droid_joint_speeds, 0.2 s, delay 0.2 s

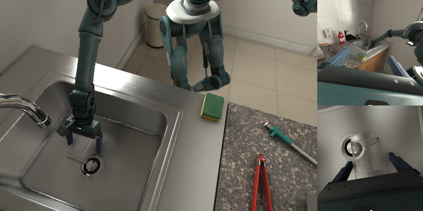R joints 42 78 -88 50 -70 26 10, 347 -746 675, 30 -29 -91, -68 -73 0, 106. L joints 40 38 -19 109 123 -69 125, 422 84 1094, -6 -100 -7, -99 7 -14, 110. Torso joints 336. Camera 683 -651 1367, -46 30 -84, 46 89 7

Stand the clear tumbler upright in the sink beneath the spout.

[0.00, 0.00, 0.00, 0.00, 0.00, 0.00, 0.00, 0.11, 0.00, 0.00, 0.00, 0.00, 0.00, 0.00, 0.00, 0.00, 0.000]
